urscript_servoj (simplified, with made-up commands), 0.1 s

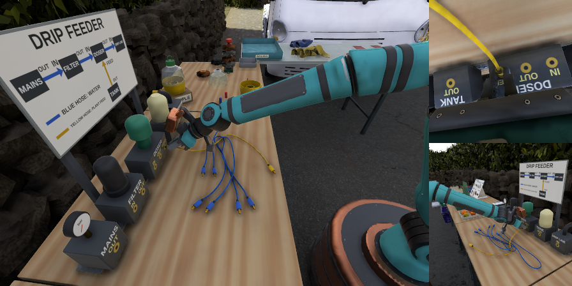R joints 19 20 98 47 14 -54, 950 -270 832, 79 -9 -60, 11 99 0, 13. Camera 760 292 1308, 3 -77 -64, -100 -1 -4
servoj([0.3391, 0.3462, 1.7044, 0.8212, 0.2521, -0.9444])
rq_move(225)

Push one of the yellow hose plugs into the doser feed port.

servoj([0.3376, 0.3533, 1.6945, 0.8135, 0.2522, -0.9353])
rq_move(255)
